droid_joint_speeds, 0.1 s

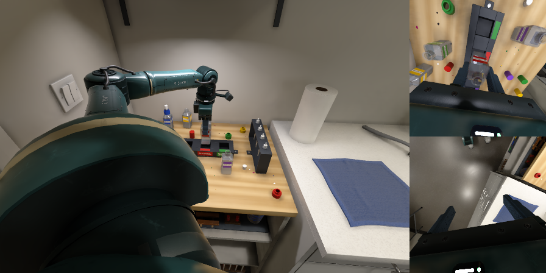R joints 123 33 -95 101 -60 98 -111, 401 -111 1240, 0 0 -100, 0 100 0, 110. L joints 43 88 -49 84 -91 84 -39, 371 583 1002, 0 0 -100, -56 -83 0, 39. Torso joints 475. Base. Head 60 38. Camera 73 75 1416, 40 68 -61, 87 -50 0

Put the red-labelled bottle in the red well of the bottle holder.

[0.00, 0.00, 0.00, 0.00, 0.00, 0.00, 0.00, 0.00, -0.02, 0.02, -0.02, 0.02, 0.01, -0.04, 0.01, 0.68, 0.000, 0.000, 0.000, 0.00, 0.00, 0.00]
